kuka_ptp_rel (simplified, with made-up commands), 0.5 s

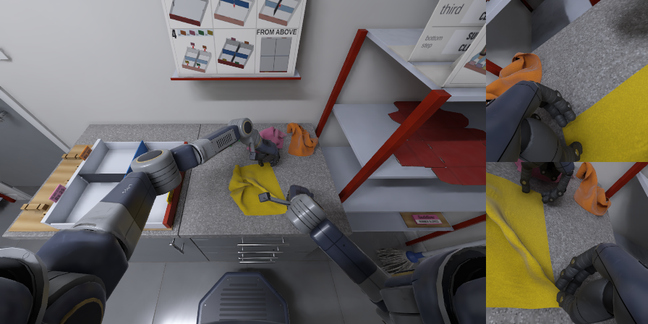R joints 84 26 -121 124 -11 -91 61, 375 -168 38, 0 0 -100, 94 -34 0, 0, tips 16 43 122, 24 58 124, 6 57 124, -10 43 56, -22 42 51. L joints -5 67 -77 34 96 -53 -55, 581 -106 15, 0 0 -100, -17 99 0, 27, tips 15 -26 124, 24 -68 125, 6 -68 125, -10 -40 66, -22 -39 59. Torso joints 650. Base. Head 0 52. Camera 108 -1 635, 61 0 -79, 0 -100 0

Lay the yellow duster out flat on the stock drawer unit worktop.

L: PTP_REL {A1 -0.17, A2 -0.29, A3 0.13, A4 -0.32, A5 -0.02, A6 0.20, A7 -0.33}
L: GRIP(0.0)
L: SET_thumb({thumb_x 2.0, thumb_y -26.3, thumb_z -8.4})
L: SET_index({index_x -1.5, index_y 15.7, index_z -3.9})
L: SET_middle({middle_x -0.9, middle_y 14.6, middle_z -5.2})
L: SET_ring({ring_x 0.1, ring_y 0.3, ring_z -6.1})
L: SET_little({little_x 1.0, little_y -1.0, little_z -3.5})
